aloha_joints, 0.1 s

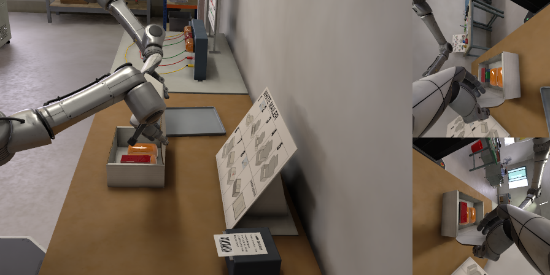R joints 38 47 -26 93 101 -76 -110, 668 -209 186, 50 39 -77, -63 78 -1, 35, tips 14 24 134, 25 76 135, 7 76 135, -11 77 131. L joints 73 55 -101 82 -15 37 22, 669 111 178, 52 -41 -75, 63 77 1, 35, tips 14 -25 134, 25 -76 135, 6 -76 135, -12 -76 132. Torso joints 817. Base. Camera 694 -1351 779, 9 89 -46, 100 -7 5
[1.272, 0.957, -1.767, 1.435, -0.258, 0.640, 0.392, 0.34, 0.014, -0.025, 0.134, 0.025, -0.076, 0.135, 0.006, -0.076, 0.135, -0.012, -0.076, 0.132, 0.669, 0.817, -0.461, 1.626, 1.758, -1.320, -1.911, 0.34, 0.014, 0.024, 0.134, 0.025, 0.076, 0.135, 0.007, 0.076, 0.135, -0.011, 0.077, 0.131, 0.817, 0.000, 0.000, 0.000]

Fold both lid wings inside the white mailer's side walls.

[1.188, 1.018, -1.696, 1.602, -0.265, 0.391, 0.397, 0.33, 0.014, -0.029, 0.133, 0.025, -0.076, 0.134, 0.006, -0.078, 0.135, -0.012, -0.075, 0.132, 0.591, 0.856, -0.468, 1.778, 1.655, -1.165, -1.722, 0.31, 0.014, 0.030, 0.133, 0.024, 0.075, 0.135, 0.007, 0.077, 0.135, -0.011, 0.076, 0.131, 0.816, 0.000, 0.000, 0.000]
